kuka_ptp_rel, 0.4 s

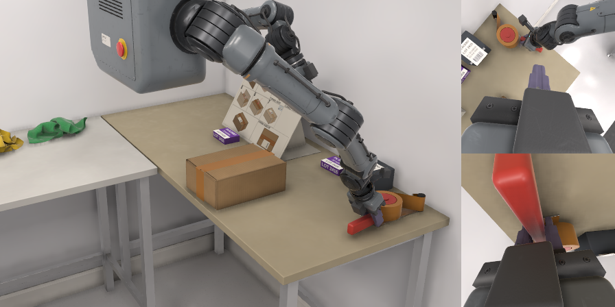R joints 48 28 -92 57 -18 -23 -86, 600 -220 25, 51 7 -86, -13 99 0, 26. L joints 64 18 -69 105 -71 -30 96, 459 -97 367, 26 -51 -82, -89 -46 0, 0. Torso joints 667. Base. Camera -653 -1362 972, 50 76 -41, 84 -54 1

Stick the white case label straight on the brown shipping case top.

R: PTP_REL {A1 0.04, A2 -0.04, A3 0.00, A4 -0.06, A5 -0.02, A6 0.03, A7 0.00}
R: GRIP(60.2)
